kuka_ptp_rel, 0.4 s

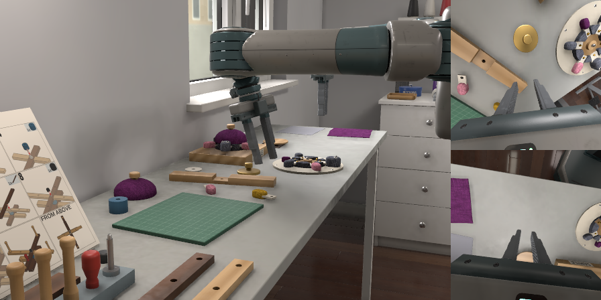R joints 101 55 -104 84 -83 86 -164, 654 -448 931, 0 0 -100, -20 98 0, 27. L joints 90 28 -98 94 -76 85 45, 572 100 871, -25 -7 -97, -31 -94 15, 44. Torso joints 655. Base. Camera -184 1384 1195, 56 -80 -20, -82 -57 -1

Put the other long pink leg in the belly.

R: PTP_REL {A1 -0.16, A2 0.01, A3 0.02, A4 -0.04, A5 -0.06, A6 -0.12, A7 -0.05}
L: PTP_REL {A1 1.54, A2 9.59, A3 -1.69, A4 3.26, A5 -8.77, A6 -1.77, A7 -19.60}
SET_torso({t1 1.3})
